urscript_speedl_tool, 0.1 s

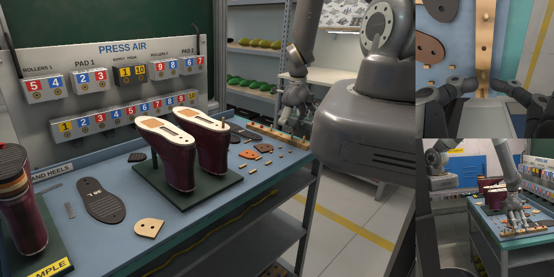R 321 405 941, 4 100 3, 76 -5 64, 19, tips 0 -22 158, 30 124 157, 0 20 160, -30 124 157. Base. Camera 479, -1 42 91, 100 2 0

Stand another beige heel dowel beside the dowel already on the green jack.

speedl(in_tool([0.003, 0.000, 0.005, 0.00, 0.00, 0.00]), a=5)
rq_move(222)
set_thumb([0.000, 0.000, 0.000])
set_index([0.000, 0.000, 0.000])
set_middle([0.000, 0.000, 0.000])
set_ring([0.000, 0.000, 0.000])
set_base([0.000, 0.000, 0.00])
